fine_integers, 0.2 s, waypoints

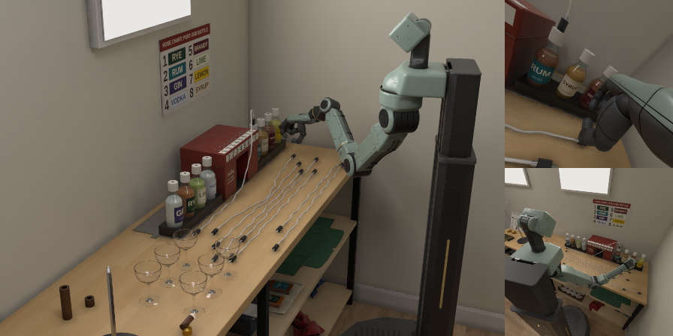R 540 -577 98, 29 -7 -96, 87 -41 29, 12, tips 22 34 129, 23 79 130, 8 53 90, -14 48 80. Base. Camera 155 2368 1125, 17 -91 -37, -98 -19 0
53996,-57710,9823,24480,15685,2974,1215,2193,3444,12878,2319,7855,13032,809,5282,8962,-1353,4805,7964,0,0,0

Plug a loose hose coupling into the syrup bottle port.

53306,-59022,8678,23865,16385,793,1201,2193,3432,12880,2293,7857,13024,806,5281,8950,-1356,4872,7920,7,0,-2
